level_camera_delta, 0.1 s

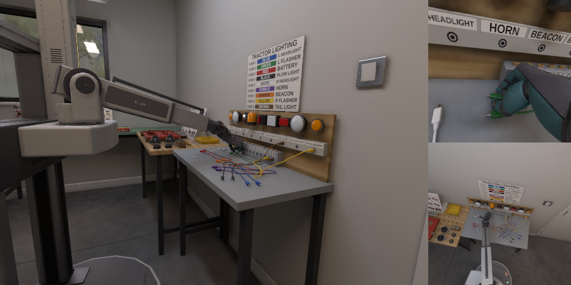R 148 272 1317, 10 86 50, 99 -11 -1, 3, tips 16 31 122, 16 63 122, 7 36 87, -9 31 78, -18 32 70. Base. Camera 1074, 0 17 99, 100 -2 0

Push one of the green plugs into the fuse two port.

R500509501500500500498t499504500i499502500m500500500r500499500l501500500 B500500500
